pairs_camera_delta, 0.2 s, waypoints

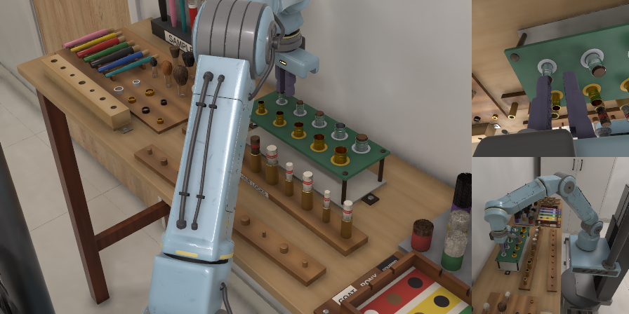R 91 -136 1270, 5 80 60, 62 44 -64, 13. Base. Camera 765, -5 -80 -60

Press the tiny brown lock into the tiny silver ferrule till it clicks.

position x=-2 y=-11 z=-12 rotation rx=+0.1 ry=-0.2 rz=+0.1 | base forward=+0 left=+0 turn_left=+0.0
